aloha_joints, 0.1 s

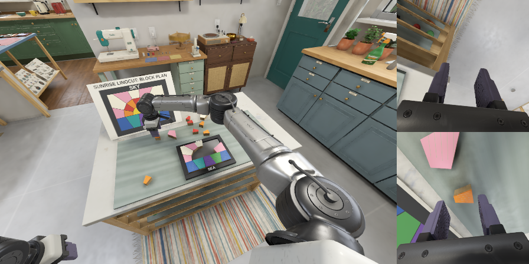R joints 85 45 -89 69 88 -85 -9, 634 -375 809, 0 1 -100, -54 84 1, 46. L joints 82 34 -86 102 83 -91 47, 520 131 821, 0 1 -100, 35 94 1, 42. Torso joints 257. Base. Head -60 47. Camera 199 -69 1326, 34 -59 -74, -87 -50 0
[1.437, 0.596, -1.508, 1.773, 1.455, -1.585, 0.815, 0.45, 1.475, 0.789, -1.561, 1.202, 1.535, -1.491, -0.152, 0.49, 0.257, 0.000, 0.000, 0.000, -1.049, 0.829]

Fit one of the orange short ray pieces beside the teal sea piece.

[1.438, 0.596, -1.508, 1.773, 1.455, -1.585, 0.815, 0.45, 1.456, 0.784, -1.561, 1.196, 1.528, -1.473, -0.152, 0.49, 0.257, 0.000, 0.000, 0.000, -1.047, 0.829]
